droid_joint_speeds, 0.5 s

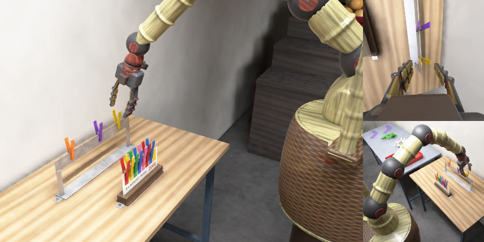R joints -21 50 9 77 -7 25 -76, 782 275 220, 33 7 -94, 92 21 33, 64. Torso joints 397. Camera -226 1058 819, 59 -66 -46, -74 -67 3

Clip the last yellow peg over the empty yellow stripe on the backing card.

[0.00, 0.05, 0.02, -0.03, -0.01, -0.04, 0.01, 0.51, 0.000]
